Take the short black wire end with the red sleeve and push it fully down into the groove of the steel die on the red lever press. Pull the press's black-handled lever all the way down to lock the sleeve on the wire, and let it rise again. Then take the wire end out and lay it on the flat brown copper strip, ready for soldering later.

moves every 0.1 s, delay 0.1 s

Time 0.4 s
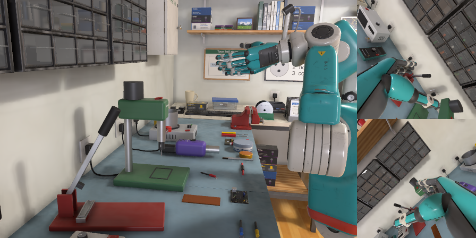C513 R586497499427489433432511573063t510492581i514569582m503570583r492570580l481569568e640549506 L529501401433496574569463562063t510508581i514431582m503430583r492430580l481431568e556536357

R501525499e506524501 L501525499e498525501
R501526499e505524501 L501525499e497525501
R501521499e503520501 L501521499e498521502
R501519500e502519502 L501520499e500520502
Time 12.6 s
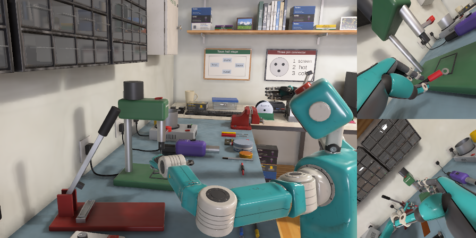C513 R586530499427489433432511573063t510492581i514569582m503570583r492570580l481569568e645581508 L487592467492581558554553434003t511482583i511466583m504471545r493473540l486474536e524581388

L469499466502481502500
L469499467502481501500
L469499467502481501500
L468499467501480502500
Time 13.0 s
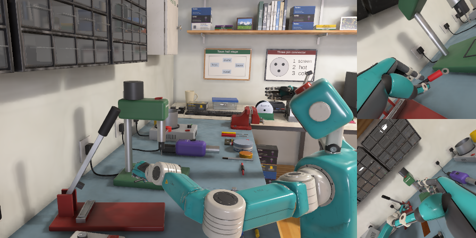C513 R586530499427489433432511573063t510492581i514569582m503570583r492570580l481569568e645581508 L473593453475579556568556453003t511482583i511466583m504471545r493473540l486474536e526580383

L469500467501480502500
L470500468502480501500
L471502472502481499500
L473503478502481497500
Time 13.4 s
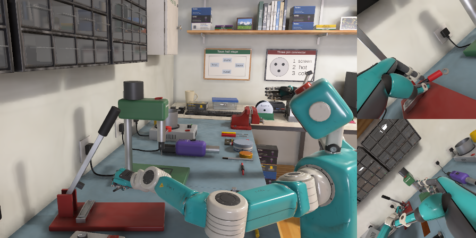C513 R586530499427489433432511573063t510492581i514569582m503570583r492570580l481569568e645581508 L459593439458577548578558475003t511482583i511466583m504471545r493473540l486474536e527580382

L477506485502482494500
L480508490502483492500
L483509495502483491500
Re499501501 L485510498503484490500e490501527
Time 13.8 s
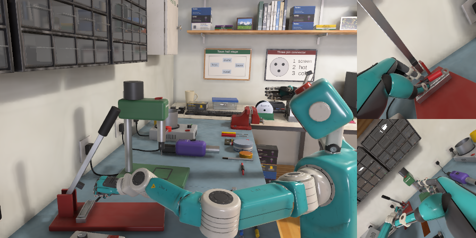C513 R586530499427489433432511573063t510492581i514569582m503570583r492570580l481569568e645581508 L448596432453579539586552498003t511482583i511466583m504471545r493473540l486474536e524581387

L485510500503485490500e490498530
L485509500502487491500e490499535
L486507500501492495500
L489505500500497498500
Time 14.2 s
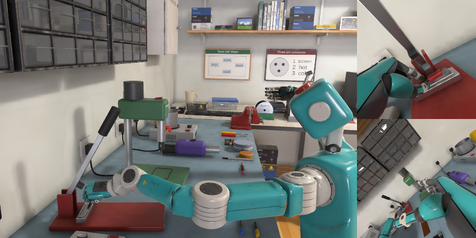C513 R586530499427489433432511573063t510492581i514569582m503570583r492570580l481569568e645581508 L441600431457584532590539519003t511482583i511466583m504471545r493473540l486474536e520582398

L495502499
hold
hold
hold
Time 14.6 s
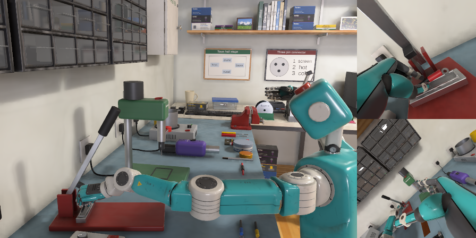C513 R586530499427489433432511573063t510492581i514569582m503570583r492570580l481569568e645581508 L438602431458585531590537521003t511482583i511466583m504471545r493473540l486474536e519582405

hold
hold
L503498500
L504498501
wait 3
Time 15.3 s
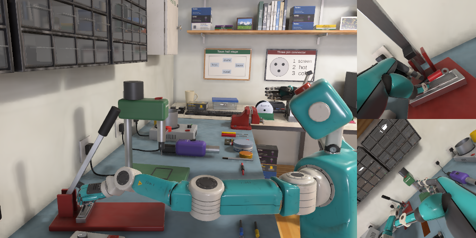C513 R586530499427489433432511573063t510492581i514569582m503570583r492570580l481569568e645581508 L438602432458585531590537521003t511482583i511466583m504471545r493473540l486474536e519582405

L502501500499504500500
L502502501498508500500
L502503500498506500500
L503503499
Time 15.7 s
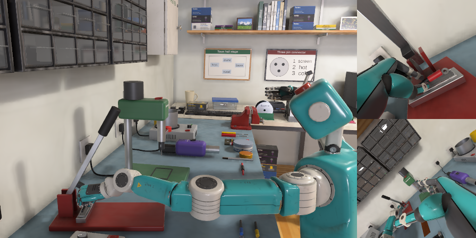C513 R586530499427489433432511573063t510492581i514569582m503570583r492570580l481569568e645581508 L438603432460586532592537516003t511482583i511466583m504471545r493473540l486474536e519582405

L503502499499501500500
L503502500t500494499i500503499
L502502500t499499500i500501500
Lt499503500i500499500
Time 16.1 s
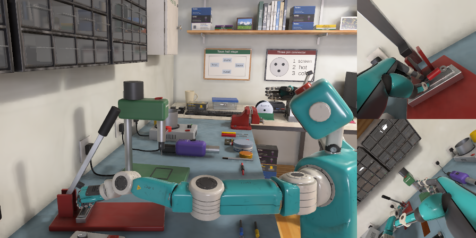C513 R586530499427489433432511573063t510492581i514569582m503570583r492570580l481569568e645581508 L438603432461586532592537513002t512480582i511464583m504471545r493473540l486474536e519582406

Lt499505500i500498500
Lt499508500i500497500
Lt498511500i499489498m500500502r500500501l500500501
Lt497512500i499488497m500500503
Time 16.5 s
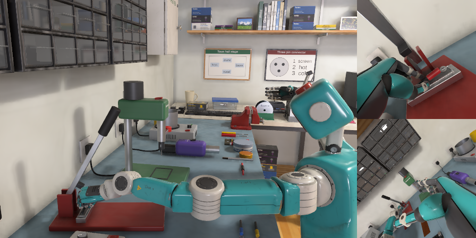C513 R586530499427489433432511573063t510492581i514569582m503570583r492570580l481569568e645581508 L438604432461586532592537513003t512480581i511463584m504471545r493473540l486474536e519582406

Lt497513501i500491497m500500503r500500502l500500502
Lt496514502i500498500l500501502
Lt496515501m500500501l500500501
Lt496516501i500503501m500500501r500500501l500500501
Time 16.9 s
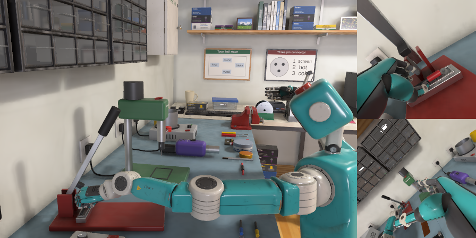C513 R586530499427489433432511573063t510492581i514569582m503570583r492570580l481569568e645581508 L438604432461586532592537513010t512482580i510452582m504471548r493473542l486474538e519582406

Lt495517501
Lt496511501
Lt501493501r500500501
Lt502487500
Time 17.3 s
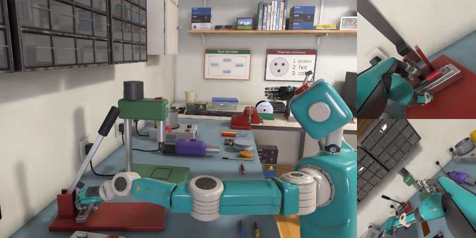C513 R586530499427489433432511573063t510492581i514569582m503570583r492570580l481569568e645581508 L438604432461586532592537513024t508497582i510455583m504471549r493473543l486474539e519583406

Lt502488500
hold
Lt501494499
Lt501495499
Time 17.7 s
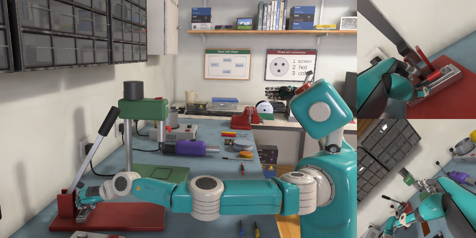C513 R586530499427489433432511573063t510492581i514569582m503570583r492570580l481569568e645581508 L438604432461586532592537513013t510486582i510455583m504471549r493473544l486474539e519582406

Lt501494499
hold
Lt501493499
hold
Lt501492499
L504498501
L507496503t501491499
L509496504
L511498505t499500500
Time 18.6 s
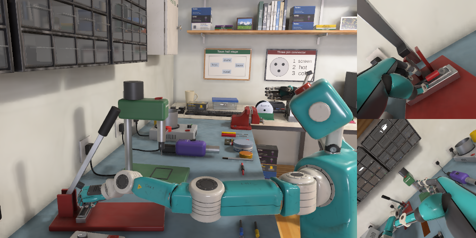C513 R586530499427489433432511573063t510492581i514569582m503570583r492570580l481569568e645581508 L439603433461586532592537513006t511479582i510455583m504471549r493473544l486474539e519582404

L510501504t499504500
L507504502
L504504501t500504500
hold
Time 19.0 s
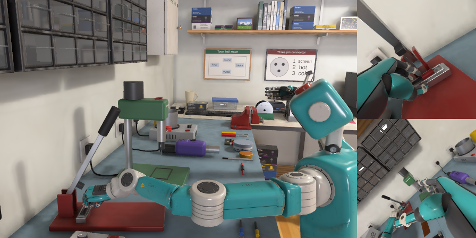C513 R586530499427489433432511573063t510492581i514569582m503570583r492570580l481569568e645581508 L442605434461586532592537513009t510482582i510454583m504471549r493473544l486474539e520583400

hold
hold
L504492498500501501500i500502500
L507483494500502503500
L515473486499504508500
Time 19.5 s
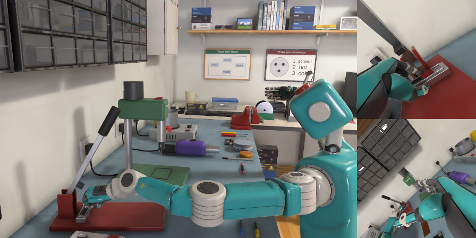C513 R586530499427489433432511573063t510492581i514569582m503570583r492570580l481569568e645581508 L442604434461586532592537512011t510483582i510454583m504471549r493473544l486474539e520583400

L523467480499507512500
L524459482504510511500
L520453489509511507500
L515451495513511503500
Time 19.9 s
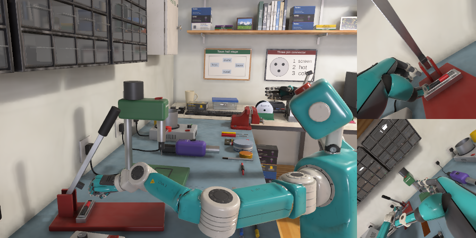C513 R586530499427489433432511573063t510492581i514569582m503570583r492570580l481569568e645581508 L449591428453580537587549505010t510484582i510455583m504471549r493473544l486474539e525580385

L513451499515510501500
L511451500516510500500
L511451501516511500500
L511451501516511500500
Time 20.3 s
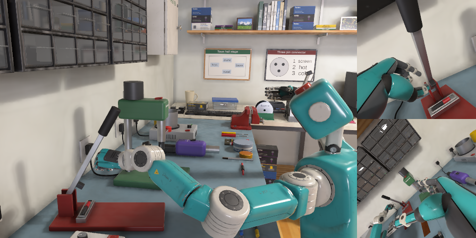C513 R586530499427489433432511573063t510492581i514569582m503570583r492570580l481569568e645581508 L454570428458569559586551502010t510484582i510455583m504471549r493473544l486474539e526578383

L511452501515510499500
L510455501514510499500
L509460501513509500500
L508469500511507500500
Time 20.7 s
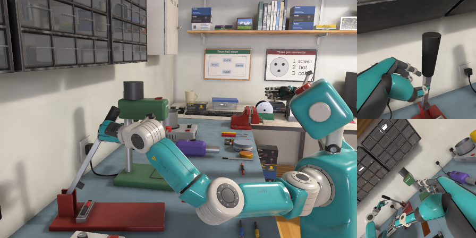C513 R586530499427489433432511573063t510492581i514569582m503570583r492570580l481569568e645581508 L458550429469554578587550500010t510484582i510455583m504471549r493473544l486474539e524575389

L506477500508504500500
L504487500504502500500
hold
hold
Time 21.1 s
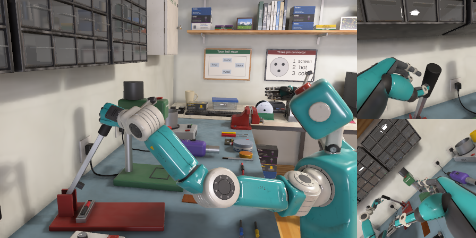C513 R586530499427489433432511573063t510492581i514569582m503570583r492570580l481569568e645581508 L460540429475545586587550499010t510484582i510455583m504471549r493473544l486474539e523570393

hold
hold
hold
L501499500
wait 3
Lt500500501i500498501
Lt500505501i500492501m500499507r500501503l500500501
Lt500514502i500484501m499491523r500499518l501502509
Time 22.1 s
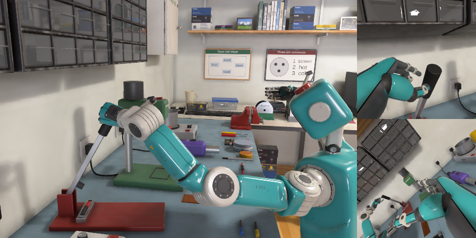C513 R586530499427489433432511573063t510492581i514569582m503570583r492570580l481569568e645581508 L460540429475545586587550499011t510484582i510455583m504471549r493473544l486474539e523570394

Lt500521500i502480499m498472532r498486532l500494525
Lt500519498i504483498m499462526r497463533l496473531
Lr496460520l495459520
Lm500481502r500472506l496463505
